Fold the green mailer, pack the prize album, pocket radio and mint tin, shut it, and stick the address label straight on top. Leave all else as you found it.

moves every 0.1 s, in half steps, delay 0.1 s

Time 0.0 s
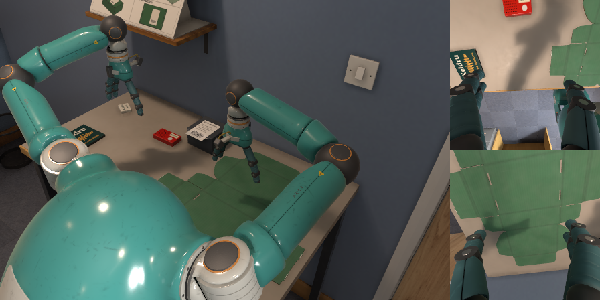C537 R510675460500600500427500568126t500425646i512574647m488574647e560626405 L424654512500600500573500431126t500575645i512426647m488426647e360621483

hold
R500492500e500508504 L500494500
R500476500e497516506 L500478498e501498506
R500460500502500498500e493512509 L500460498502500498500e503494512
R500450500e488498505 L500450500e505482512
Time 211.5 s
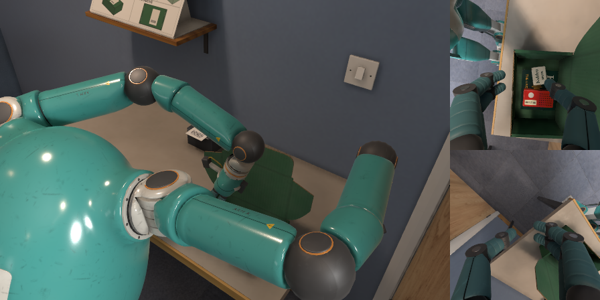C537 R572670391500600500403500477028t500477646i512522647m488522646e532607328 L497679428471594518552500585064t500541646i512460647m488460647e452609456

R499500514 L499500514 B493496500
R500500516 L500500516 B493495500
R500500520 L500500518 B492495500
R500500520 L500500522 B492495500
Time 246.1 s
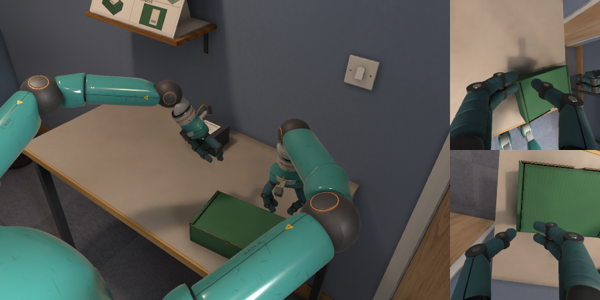C537 R541681426499600500409500541027t500477645i512521646m488521646e542612352 L493670469552586499564461434020t500518644i512480646m488481646e394612447

hold
hold
hold
hold
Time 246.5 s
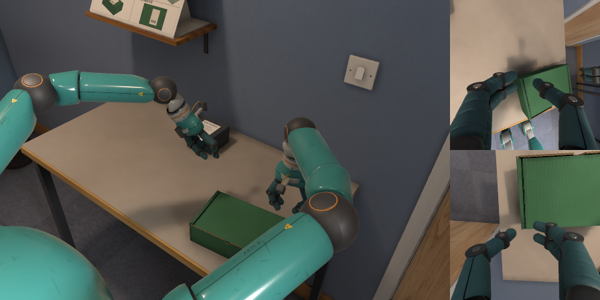C537 R543681427499600500413500549027t500477645i512521646m488521646e541612352 L491669469552586499564461434025t500522645i512479647m488479647e390611448

hold
R500500498
hold
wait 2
L521500494490496483500
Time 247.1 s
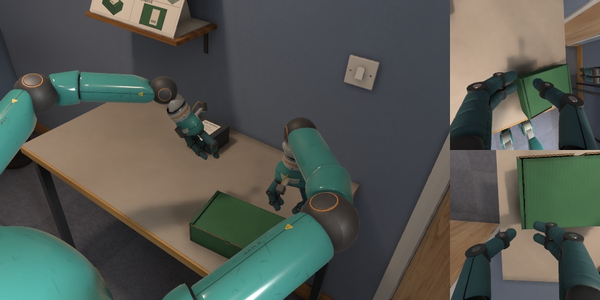C537 R543681426500600500413500549027t500477645i512521646m488521646e541612352 L491669469552586499564461434025t500522645i512479647m488479647e391611448

L543500489480490464500
L548498495475486456500
L543492504477482456500
L536488514480478458500
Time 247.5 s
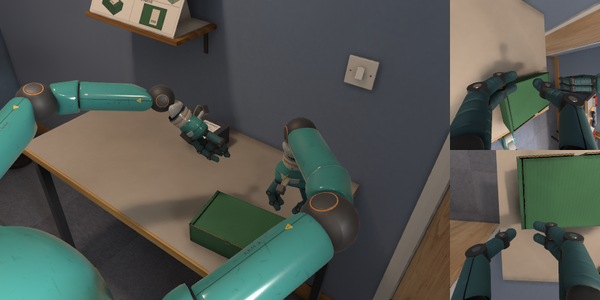C537 R543681426500600500413500549027t500477645i512521646m488521646e541612352 L500668468571570493556438445025t500522645i512479647m488479647e388618450

L529488525480474460500
L518490538480470464500
L509492547482468466500
L500496554483464468500
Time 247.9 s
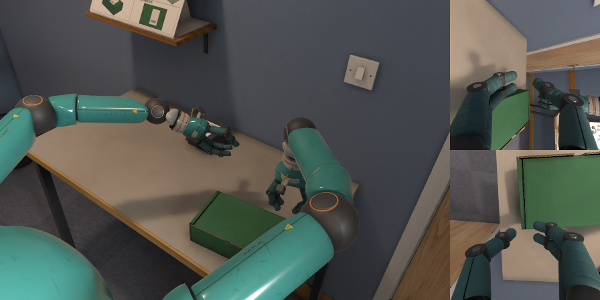C537 R543681426500600500413500549027t500477645i512521646m488521646e541612352 L506665475589546501544417466025t500522645i512479647m488479647e384627451

L492502561483460470500
L483508568485458473500
L475514573488456479500e510460499
Re498492500 L462522576486454483500e514456497
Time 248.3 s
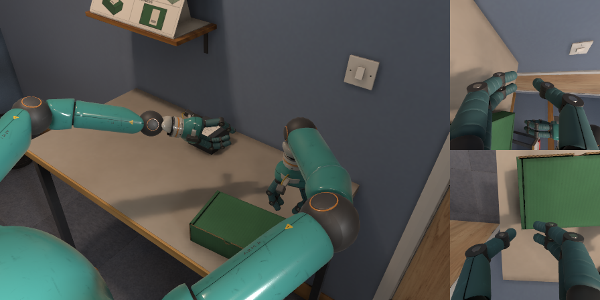C537 R543681426500600500413500549027t500477645i512521646m488521646e541612352 L503666489593528524532406488025t500522645i512479647m488479647e382628451

L452532577487452487500e516468496
L443534574489454489500e514476497
L439546567489454495500e512486497
L436546559488456499500e508490497
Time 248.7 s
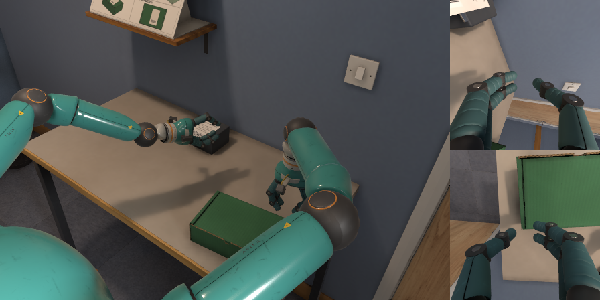C537 R543681426499600500413500549027t500477645i512521646m488521646e541611352 L492673506582523552524403506025t500522645i512479647m488479647e384622451

R500498500 L433546553488458501500e508498499
L429552548488458501500e510500499
L432550541490462503500
L458530524494476503500
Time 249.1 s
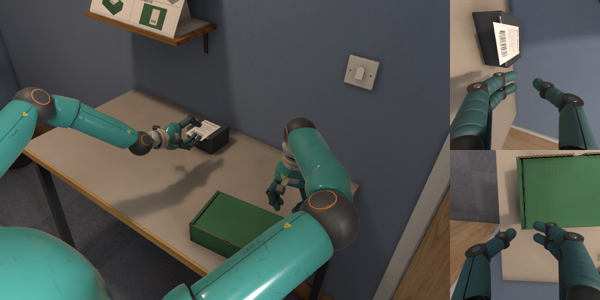C537 R543681426500600500413500549027t500477645i512521646m488521646e541611352 L476683517563529572519404522025t500522645i512479647m488479647e385621450

L485512508
hold
hold
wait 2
L502500500
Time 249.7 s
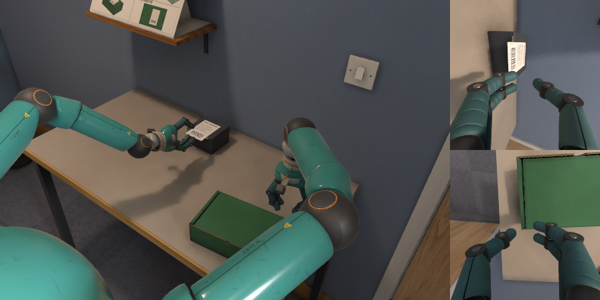C537 R543681426500600500413500549027t500477645i512521646m488521646e541611352 L472686519557531576519405524025t500522645i512479647m488479647e386621450

hold
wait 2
L493530513508500495500
L487558526513500489500
L490568535517500486500
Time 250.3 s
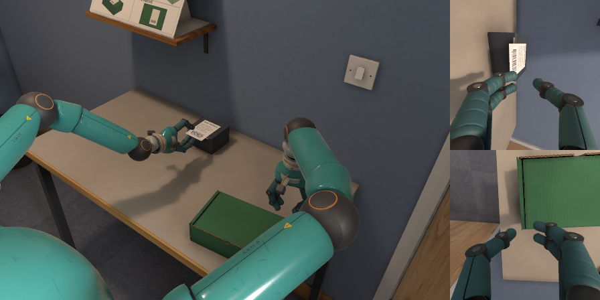C537 R543681426500600500413500549027t500477645i512521646m488521646e541611352 L471690521558527577516404521025t500522645i512479647m488479647e386624451

L502552536519500486500
L511532529513500491500
L515512525
L516498522
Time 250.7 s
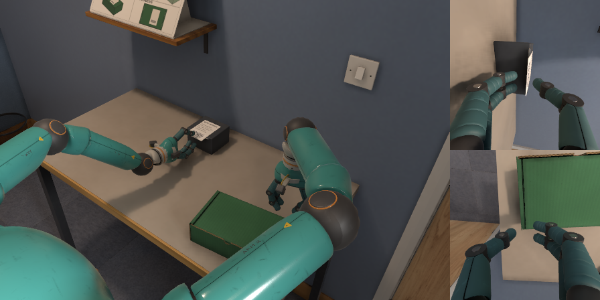C537 R543681426500600500413500549027t500477645i512521646m488521646e541611352 L472699528560514579508401511025t500522645i512479647m488479647e389643450

L514502521
L511500513
L504500504
hold
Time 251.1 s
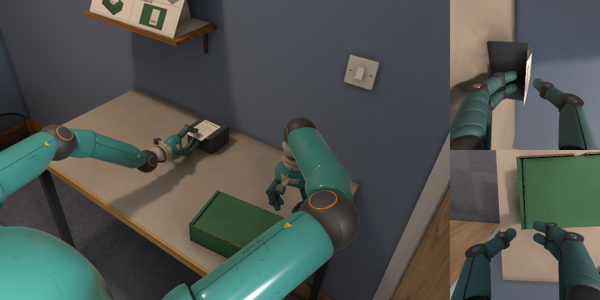C537 R543681426500600500413500549027t500477645i512521646m488521646e541611352 L475699532560514579508401511025t500522645i512479647m488479647e393646448

Lt500496500i500504500m500505500
Lt500495500i500505500
Lt500495500i500505500m500506500
Lt500495500i500505500m500506500
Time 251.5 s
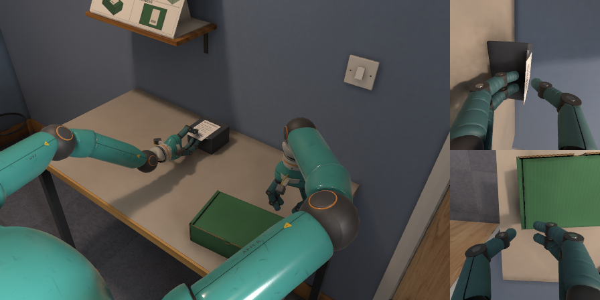C537 R543681426500600500413500549027t500477645i512521646m488521646e541611352 L475699532560514579508401511018t500518645i512483647m488483647e393646448

Lt500495500i500505500m500506500
Lt500495500i500505500m500506500
Lt500495500i500505500m500506500
Lt500495500i500505500m500506500
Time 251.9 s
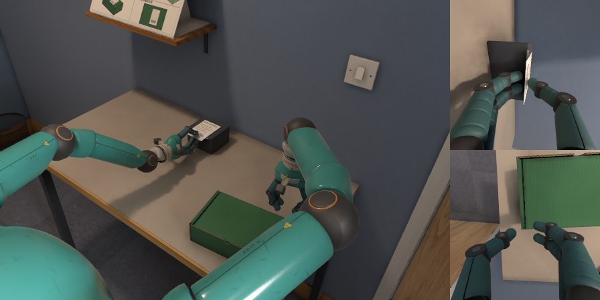C537 R543681426500600500413500549027t500477645i512521646m488521646e541611352 L475699532560514579508401511006t500512645i512488647m488490647e393646448

Lt500495500i500505500m500505500
Lt500501500i500505500
Lt500494497i500504498m500506497
R500500500 Lt500484491i500510494m500513493
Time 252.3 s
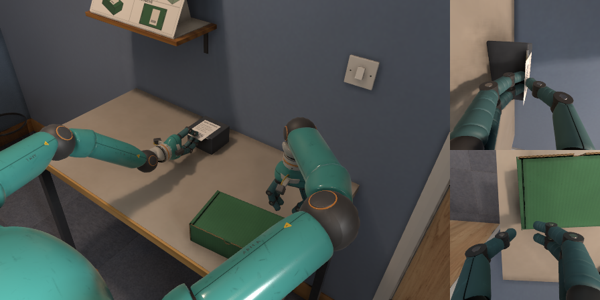C537 R543681426500600500413500549027t500477645i512521646m488521646e541611352 L475698532560514579508401511000t500510646i512494647m488494647e393646448

Lt500475485i500516490m500519489
Li500516491
Lm500518490
L500500498
L498490498
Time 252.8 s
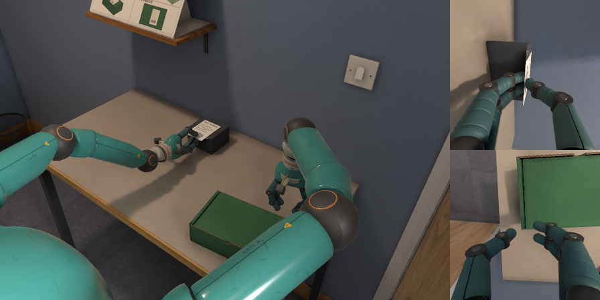C537 R543681426500600500413500549027t500477645i512521646m488521646e541611352 L475698532560514579508401511000t500507644i512495645m488496646e394646448

L500474498m500519490
L504446502494500505500e493442509
L510424499491500507500e495420511
L520428476492500505500e499420506
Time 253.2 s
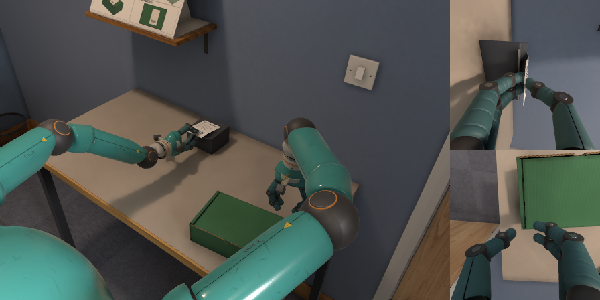C537 R543681426500600500413500549027t500477645i512521646m488521646e541611352 L475693532559516579510401513000t500507644i512495645m488496646e392640449

L524458443492498505500
L526476423494496505500
R500498500 L523490415
L523498413498498502500
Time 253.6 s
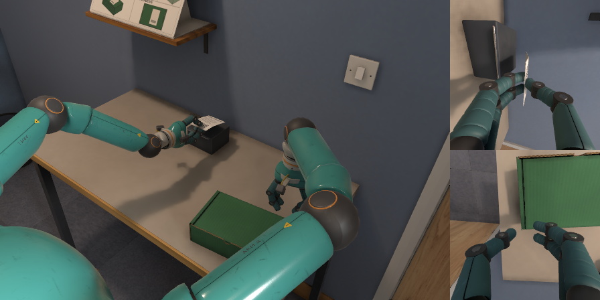C537 R543681426499600500413500549027t500477645i512521646m488521646e541611352 L480682522557522579513402518000t500507644i512495645m488496646e392625450

L525498415
R500498500 L527496413498496500500
L525498415498496502500e531482489
L525498413498498502500e537480486
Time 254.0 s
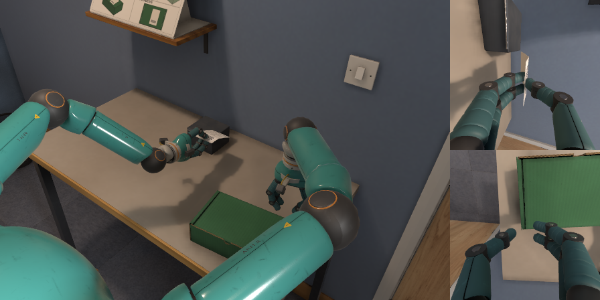C537 R543681426500600500413500549027t500477645i512521646m488521646e541611352 L485682503556523580513403519000t500507644i512495645m488496646e396621448

L523498413498498502500e537488486
L525500413498496500500
L525498415498496500500
L525498413
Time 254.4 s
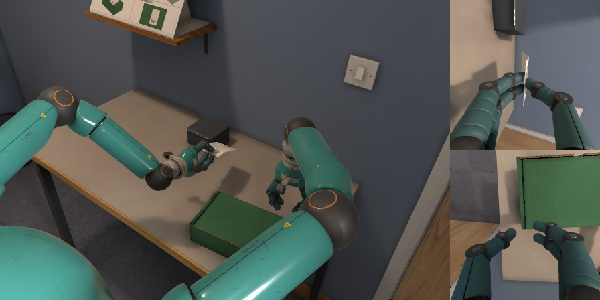C537 R543680426500600500413500549027t500477645i512521646m488521646e541611352 L491681484554525581514403521000t500507644i512495645m488496646e403618446

L525496413498498502500
R500498500 L523498415498496502500
L525498413498496500500e555500470
L525500413496496500500
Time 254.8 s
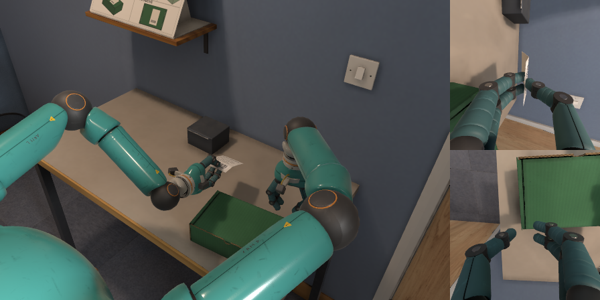C537 R543680426500600500413500549027t500477645i512521646m488521646e541611352 L496681466552527581515404522000t500507644i512495645m488496646e413619442

L525498413
L523498413498496502500
L523498413
R500500500 L525498415498496502500
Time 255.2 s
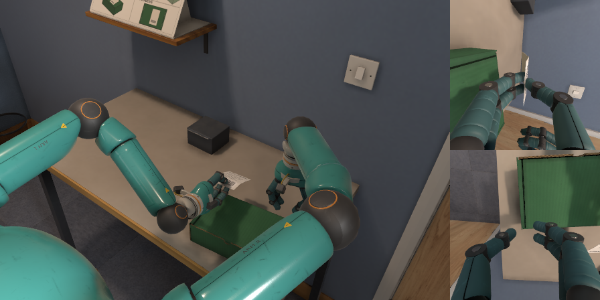C537 R543680426500600500413500549027t500477645i512521646m488521646e541611352 L502680447550529582515404525000t500507644i512495645m488496646e424620434

L525498415
L523500413498498500500t500478487i500515493m500520489
L522498417498498500500
L513500450
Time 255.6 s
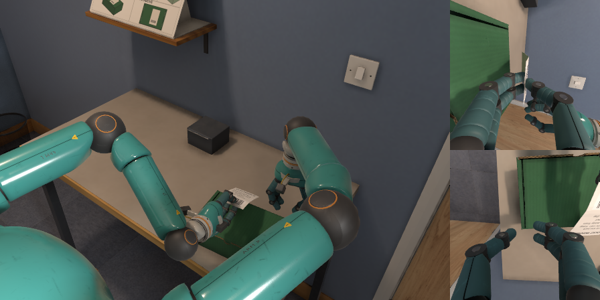C537 R543680426500600500413500549027t500477645i512521646m488521646e541611352 L507680428548530583515405526000t500507644i512495645m488496646e435623425

L504500483
hold
hold
R475506513 L502506502
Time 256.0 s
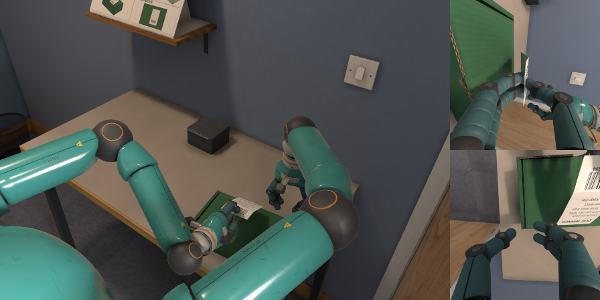C537 R543680426500600500413500549027t500477645i512521646m488521646e541611352 L509680422547531583515405527000t500507644i512495645m488496646e439624421

R451512527 L504514504
R437516535 L505518506
R439514536 L503516506
R441514534 L503516506
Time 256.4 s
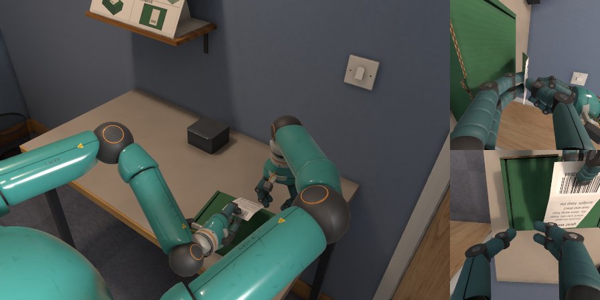C537 R534682431500600500413500549027t500477645i512521646m488521646e538612357 L509682422547531583515405527000t500507644i512495645m488496646e439626421

R443518532e470504537 L503516506
R447530528 L503516506
R456538521 L502516504e504504496
R473536509 L502516500
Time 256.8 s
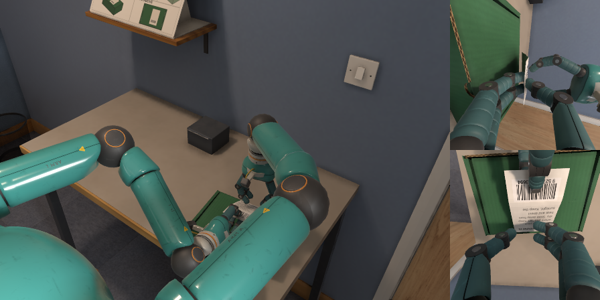C537 R522687438500600500413500549027t500477645i512521646m488521646e532614365 L510686424547531583515405526000t500507644i512495645m488496646e439628421

R490528501 L500514496
R498522498 L497514494
R500522498 L498514496
R500520500 L498510498
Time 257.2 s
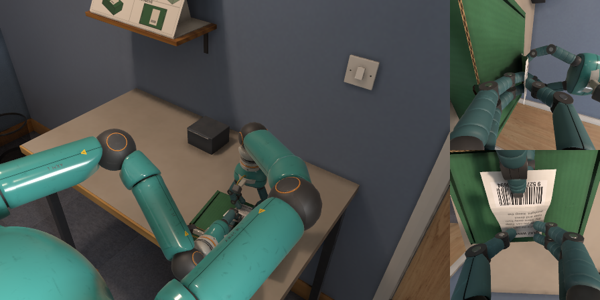C537 R518693439500600500413500549027t500477645i512521646m488521646e531617367 L510689423547530583515405526000t500507644i512495645m488496646e440630420

R500518500 Lt500483491i500512495m500515492
R500510500 Lt500494497i500504498m500505497
Lt500501500i500499500m500499500
Lt500502500i500498500m500499500
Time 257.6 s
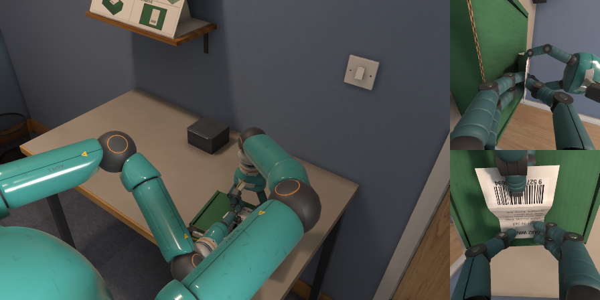C537 R518696438500600500413500549027t500477645i512521646m488521646e531619367 L510690423547531583515405526000t500507644i512495646m488495646e440631419

Lt500503500i500496500m500498500
R500506500500500500500 Lt500504500i500495500m500497500
Rm500501501 Lt500507501i500490501m500490500
Li500489501m500490499
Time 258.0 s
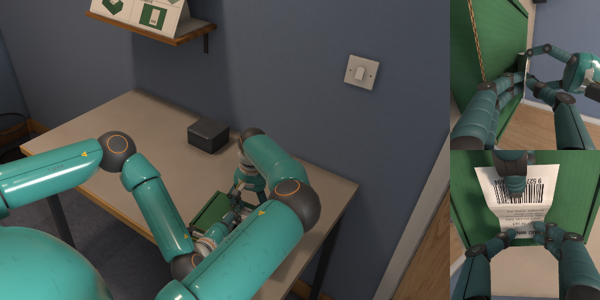C537 R518696439500600500413500549027t500477645i512521646m488521646e531619367 L510690423547531583515405526002t500511644i512492645m488492647e440631419

Rm500502501 Li500490501m500491499
Li500493501m500495500
Lt500501500i500494502
R502506500 Lm500496501
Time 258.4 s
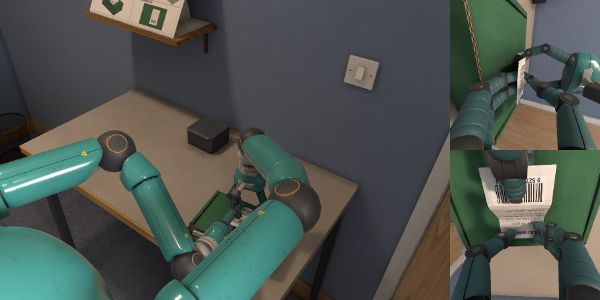C537 R518696439500600500413500549027t500477645i512521646m488521646e531619367 L510689423547530583515405526015t500516645i512483646m488485645e440630420

Rt500500501m500503501
Lm500497501
Li500498500
L498504496i500499500m500497501
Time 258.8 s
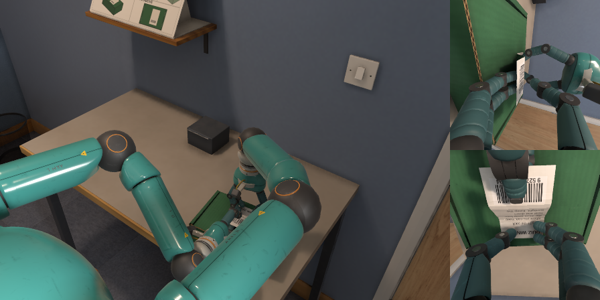C537 R518696438500600500413500549027t500477646i512521646m488521647e531619367 L510689423547531583515405527017t500517645i512481647m488484646e440630420

L493504487m500497501
R500506500 L485504475i500499500
Rt500498500 L483502470i500500501m500498501
R500506498m500503501 L479500468
